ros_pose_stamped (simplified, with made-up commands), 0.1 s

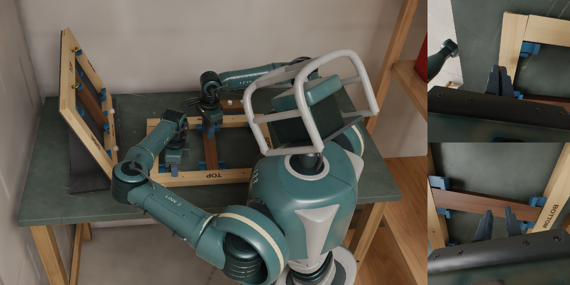R 483 -267 66, 0 1 -100, 90 -44 0, 24. L 455 -48 69, 0 1 -100, 56 -83 -1, 3. Base. Camera -212 761 1149, 40 -62 -67, -82 -57 4
right_pose: {position: {x: 0.4828, y: -0.2668, z: 0.0660}, orientation: {x: -0.849, y: -0.529, z: -0.002, w: 0.002}}
right_gripper: {position: 0.0238}
left_pose: {position: {x: 0.4548, y: -0.0478, z: 0.0693}, orientation: {x: -0.956, y: -0.294, z: 0.000, w: 0.004}}
left_gripper: {position: 0.0028}
base: {forward: 0.0000, left: 0.0000, turn_left: 0.000}

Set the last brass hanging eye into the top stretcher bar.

right_pose: {position: {x: 0.5068, y: -0.3155, z: 0.0660}, orientation: {x: -0.873, y: -0.487, z: -0.003, w: -0.002}}
left_pose: {position: {x: 0.4485, y: -0.0776, z: 0.0643}, orientation: {x: -0.936, y: -0.352, z: -0.002, w: 0.000}}
left_gripper: {position: 0.0000}
base: {forward: 0.0001, left: -0.0001, turn_left: 0.000}
